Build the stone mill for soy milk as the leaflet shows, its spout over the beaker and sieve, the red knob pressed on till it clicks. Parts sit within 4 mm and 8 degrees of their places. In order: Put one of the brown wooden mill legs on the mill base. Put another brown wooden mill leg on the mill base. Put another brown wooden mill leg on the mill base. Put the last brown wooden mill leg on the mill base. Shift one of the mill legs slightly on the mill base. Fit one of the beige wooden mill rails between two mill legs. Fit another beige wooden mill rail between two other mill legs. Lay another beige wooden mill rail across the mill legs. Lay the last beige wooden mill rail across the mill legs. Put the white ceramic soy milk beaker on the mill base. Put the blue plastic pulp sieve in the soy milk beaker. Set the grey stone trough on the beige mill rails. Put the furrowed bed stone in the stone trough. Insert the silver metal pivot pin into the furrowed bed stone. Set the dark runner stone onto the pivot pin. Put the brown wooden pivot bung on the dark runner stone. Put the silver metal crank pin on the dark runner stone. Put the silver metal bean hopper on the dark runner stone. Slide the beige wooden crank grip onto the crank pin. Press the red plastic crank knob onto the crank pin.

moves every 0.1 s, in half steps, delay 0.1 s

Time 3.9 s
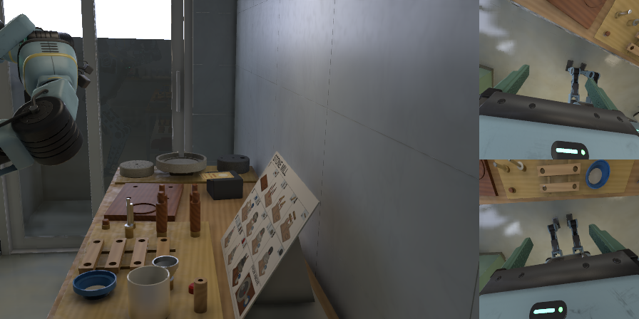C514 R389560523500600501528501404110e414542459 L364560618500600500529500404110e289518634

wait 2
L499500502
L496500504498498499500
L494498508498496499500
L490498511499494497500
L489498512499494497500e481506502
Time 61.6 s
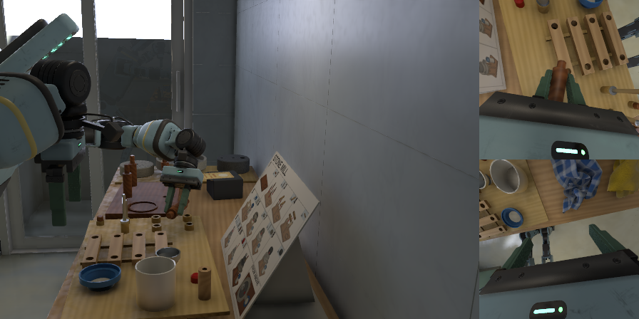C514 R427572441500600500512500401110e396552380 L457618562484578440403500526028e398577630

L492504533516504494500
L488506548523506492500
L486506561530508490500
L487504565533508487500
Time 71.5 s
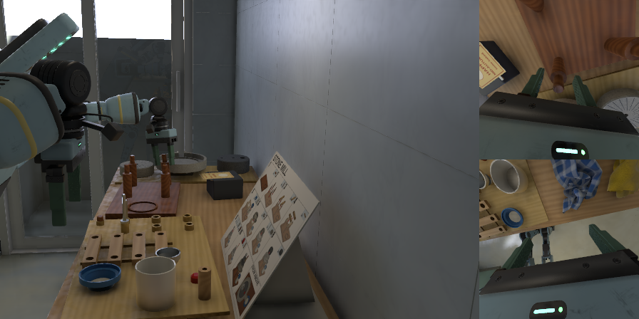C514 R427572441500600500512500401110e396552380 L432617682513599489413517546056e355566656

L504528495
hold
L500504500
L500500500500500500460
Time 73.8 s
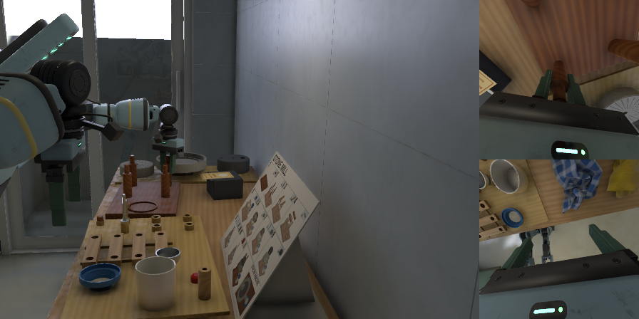C514 R427572441500600500512500401110e396552380 L435623680498600498412500547029e364566653

hold
L500502500
hold
hold
hold
L500500500
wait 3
L500500500500500500521
hold
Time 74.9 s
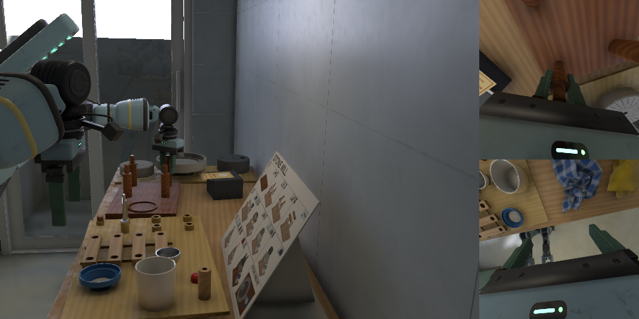C514 R427572441500600500512500401110e396552380 L435623679498600498412500547029e364566653

hold
hold
hold
L500494500
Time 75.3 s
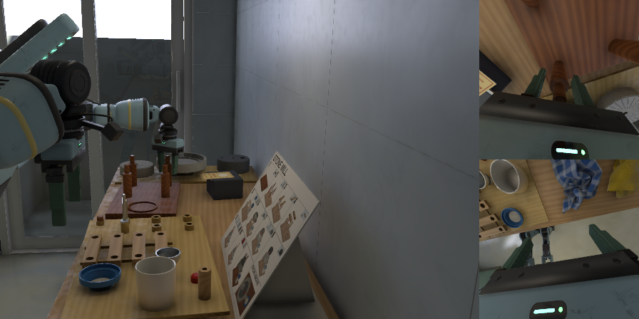C514 R427572441500600500512500401110e396552380 L435623680498600498412500547050e364566653

L499484502
L499460502
L500434500
L501422496
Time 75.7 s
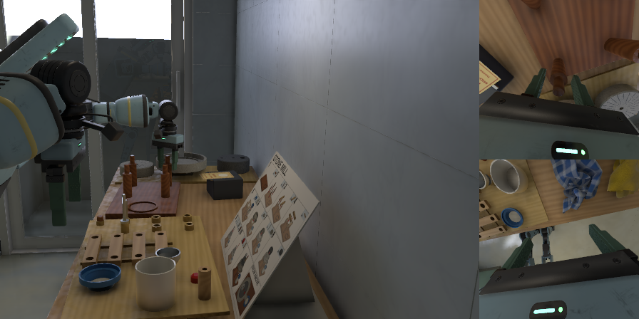C514 R427572441500600500512500401110e396552380 L434617680499600498412500547050e364565653

L502426492502500501500
L503442478502498501500
L504460457500494500500
L506478433500490500500
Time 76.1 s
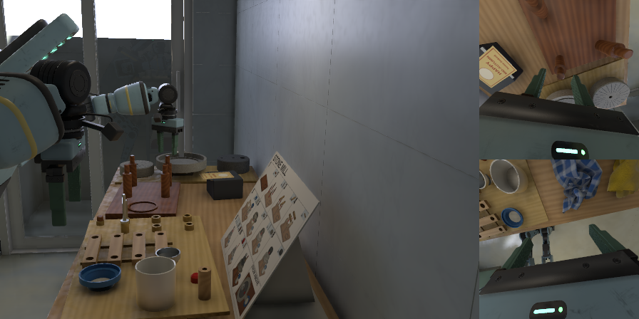C514 R427572441500600500512500401110e396552380 L435603676499600498411500546050e364561653

L508490411500488500494e491494502
L510498398499486502500e498492499
L509500392500484500500
L509502394500486500500
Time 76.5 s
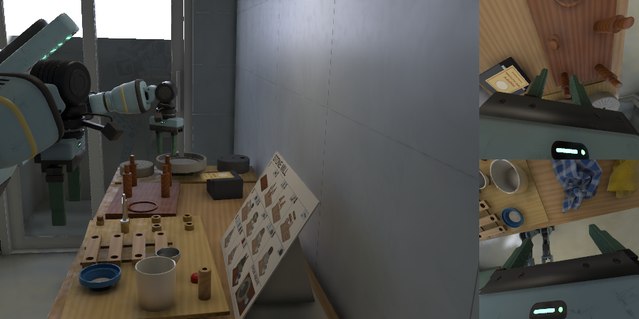C514 R427572441500600500512500401110e396552380 L437600657499600499407499538044e363560653

L510504398498486499500
L512510399498486499500
L510518397498488499500e529496488
L510524397500488500500
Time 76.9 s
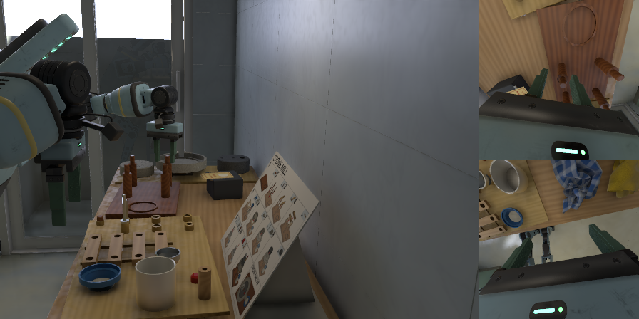C514 R427572441500600500512500401110e396552380 L440602635499600499404500528044e366560652

L510524397500486500500
L510524397498484501500
L510524397498484499500e546500478
L510524397500486500500e550496471
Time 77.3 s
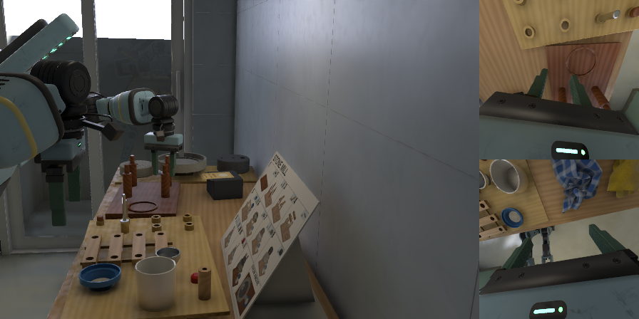C514 R427572441500600500512500401110e396552380 L443607612499600499401499517044e374560649

L510524397500486500500e554498466
L508524396500486500500e558500461
L510524397498486499500e559502455
L510524397498486499500e558506453
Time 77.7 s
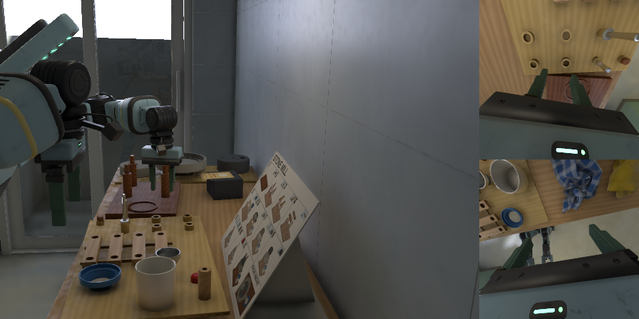C514 R427572441500600500512500401110e396552380 L445612590499600500400499506044e386560641

L510524398500486500500e557506448
L510524398500486500500e557506442
L510524397500486500500e558504434
L510524397500486500500e554508431
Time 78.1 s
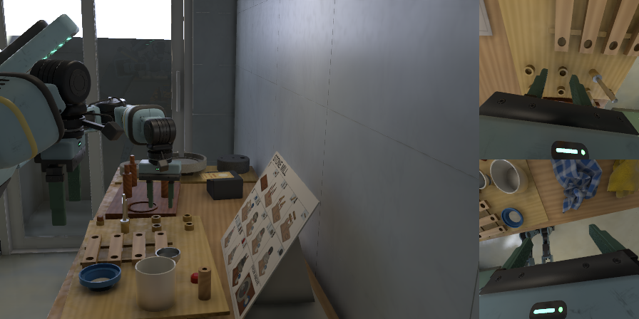C514 R427572441500600500512500401110e396552380 L447617567499600500400499495044e399561629

L510524397501486498500e552508424
L510522403499486498500e546506424
L508522417498488499500
L505524441500492500500
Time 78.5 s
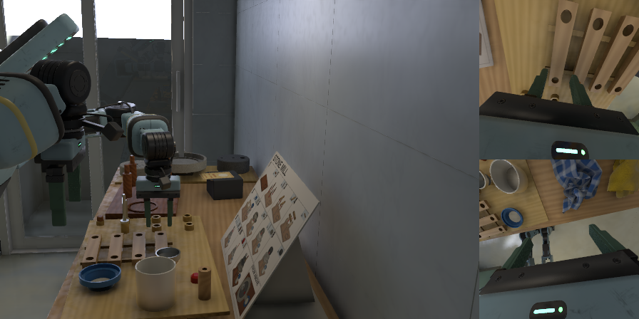C514 R427572441500600500512500401110e396552380 L450622546500600500401500485044e410562613

L503524468
L501518490
L501508498
hold
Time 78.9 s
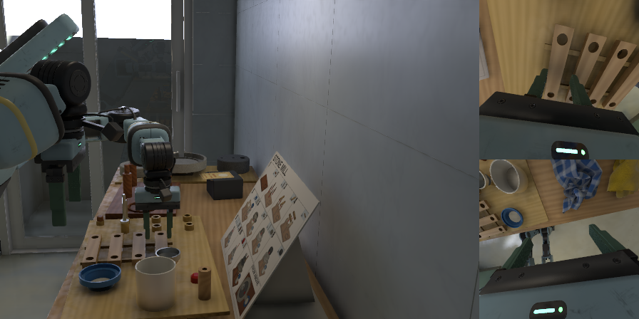C514 R427572441500600500512500401110e396552380 L450627539499600500402500482044e414565606

hold
hold
L505506506498498499500
L507514511498496499500
L508526509
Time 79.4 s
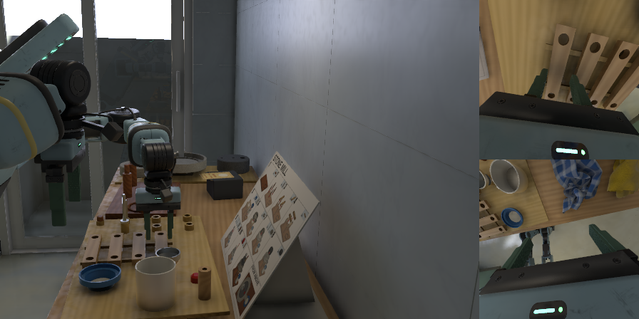C514 R427572441500600500512500401110e396552380 L451628540500600500402500482044e414565606

L505536504
L502534501
L500524500
hold
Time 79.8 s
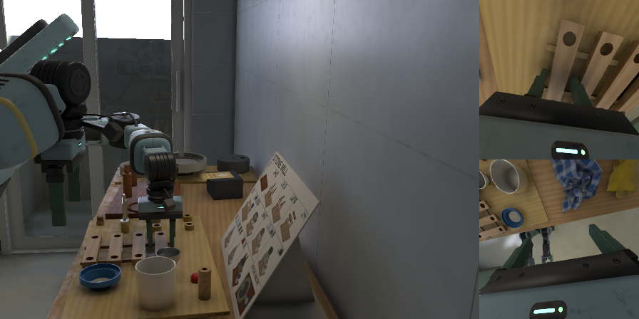C514 R427572441500600500512500401110e396552380 L452634541500600500402500481044e414569607

hold
L500500500500500500460
L500500500500498500460
L500500500500498500462
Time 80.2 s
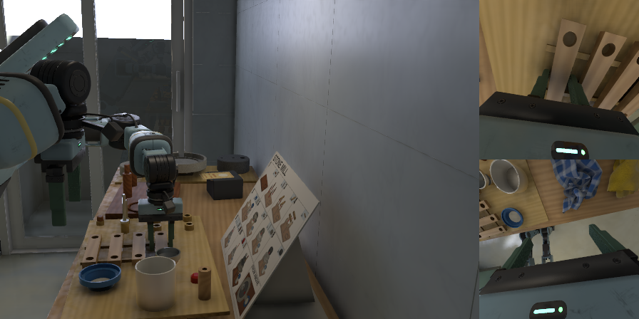C514 R427572441500600500512500401110e396552380 L452635541500600500402500481032e414570607

L500500500500500500500
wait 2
L500488500
L499474502
L498462512500498500500
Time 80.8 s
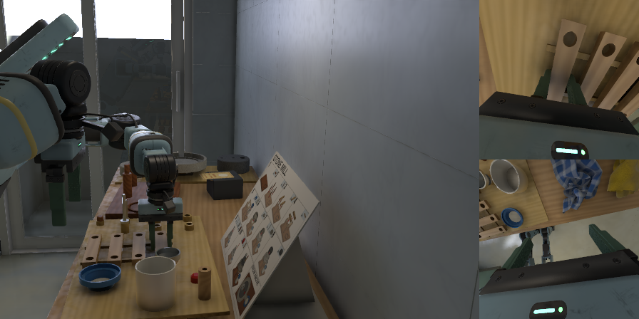C514 R427572441500600500512500401110e396552380 L452634541500600500402500480031e414570607

L494460527500492500500e488474526
L488464555500482500500e474474551
L482468582500474500500e463482568
L476470599499470502500e451486579
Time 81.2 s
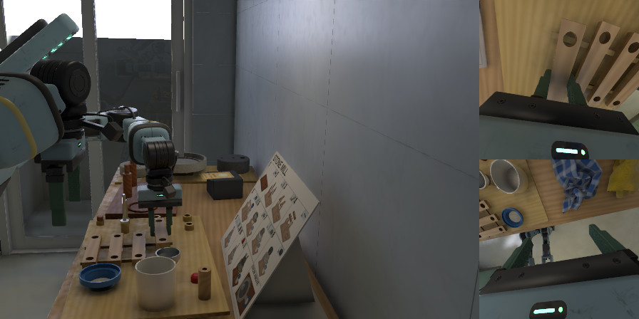C514 R427572441500600500512500401110e396552380 L451626547500600500403500474031e411565613

L475470603499470502500e442486581
L475468605502468501500e438482575
L477468606502468501500
L477470604499468502500
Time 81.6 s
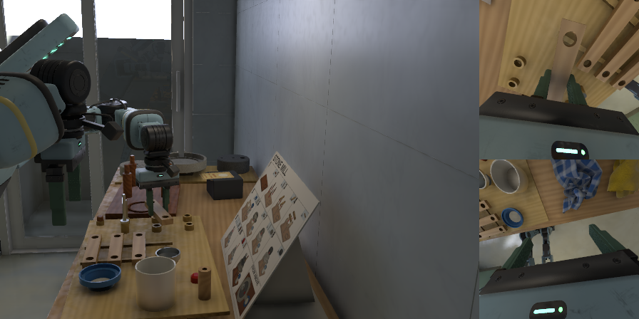C514 R427572441500600500512500401110e396552380 L445619569500600499412500452031e399561630

L477468604499468502500
L477468604502468501500
L475468605502468501500e427492547
Re498496499 L475468603500468500500e427490541
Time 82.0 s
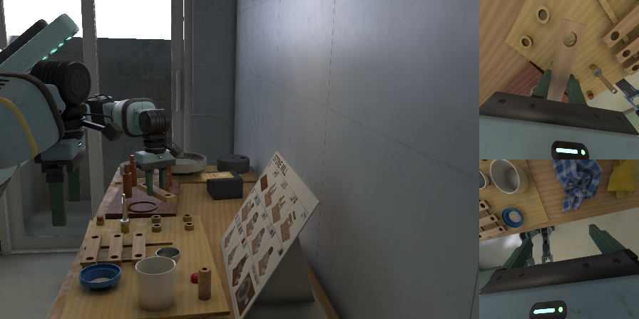C514 R427572441500600500512500401110e396552380 L440613592500600499426499433031e383561644

L477468604500468500500e431492534
L477470606501468502500
L477468604501468502500
L479470598500470500500
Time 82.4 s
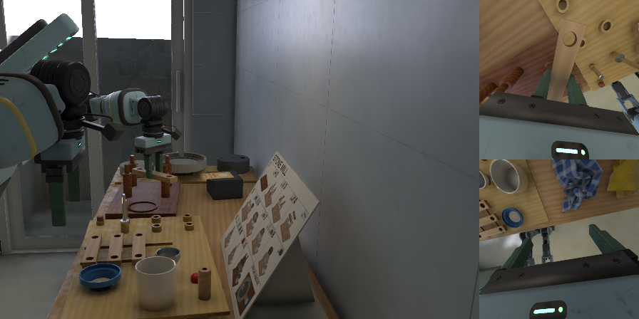C514 R427572441500600500512500401110e396552380 L434606615499600499444499417031e368559651

L481474592500470500500
L480480586502474501500
L481488584502478501500
L481494590500476500500
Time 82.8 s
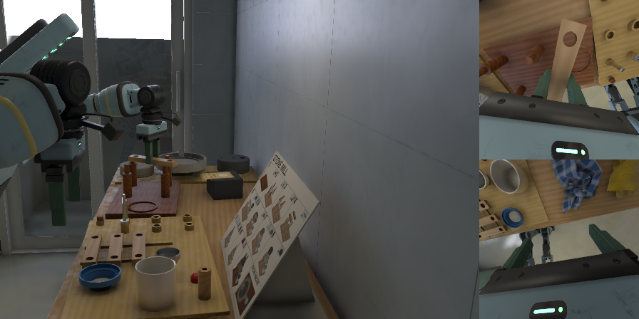C514 R427572441500600500512500401110e396552380 L429600635499600499464498407031e357561655

L479500598500472500500
L478502602502468501500
L478500602502466501500
L479500598500464500500e483498501
